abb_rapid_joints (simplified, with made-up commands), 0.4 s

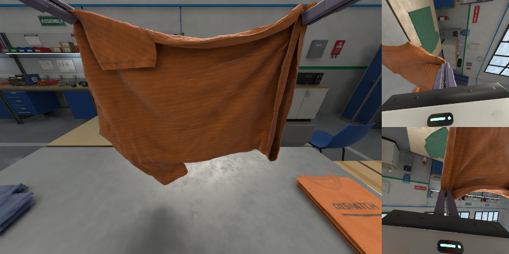R joints 114 55 -47 93 -97 84 -160, 532 -273 653, 88 35 -32, -37 93 0, 6. L joints 148 61 -96 87 -67 67 -71, 523 271 655, 81 -45 -36, 41 1 91, 3. Torso joints 361. Base. Head 0 27. Camera 162 0 560, 89 0 -45, 0 -100 0
T_ROB_R: MoveAbsJ [113.6,54.6,-46.8,92.9,-96.8,84.0,-160.0], v10, fine, tool0;
T_ROB_R: g_MoveTo 5.5;
T_ROB_L: MoveAbsJ [148.5,60.6,-96.0,86.6,-66.9,66.6,-71.2], v10, fine, tool0;
T_ROB_L: g_MoveTo 3.0;
Set_torso [360.7];
Set_base [0.0,0.0,0.0];
Set_head [0.0,27.0];

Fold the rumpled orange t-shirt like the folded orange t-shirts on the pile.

T_ROB_R: MoveAbsJ [113.4,54.9,-46.8,93.6,-97.3,83.5,-159.5], v10, fine, tool0;
T_ROB_R: g_MoveTo 6.9;
T_ROB_L: MoveAbsJ [148.6,60.8,-96.1,87.2,-67.4,66.2,-70.6], v10, fine, tool0;
T_ROB_L: g_MoveTo 0.0;
Set_base [-0.1,0.0,0.0];
